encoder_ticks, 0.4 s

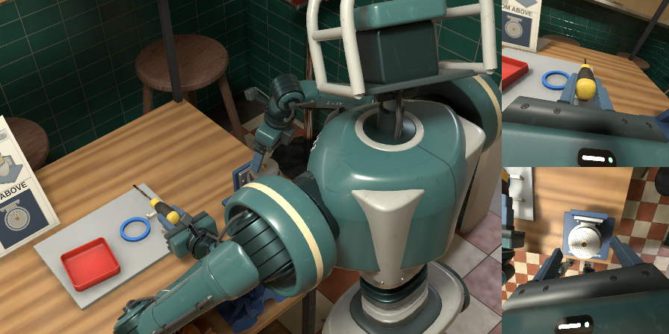R joints 47 31 -57 116 -133 100 46, 433 -97 171, 26 9 -96, 33 -94 0, 90. L joints 33 36 -85 96 -53 -64 -69, 512 143 77, 99 -4 -14, -3 -100 1, 29. Torso joints 478. Base. Camera -403 612 1172, 57 -45 -69, -66 -75 -5
2581,2400,1405,3370,532,3184,2569,90,2418,2462,1085,3138,1451,1314,1265,29,478,0,0,2048

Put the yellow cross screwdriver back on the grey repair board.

2574,2399,1399,3366,525,3173,2565,90,2394,2413,1076,3030,1385,1314,1336,0,478,0,0,2048
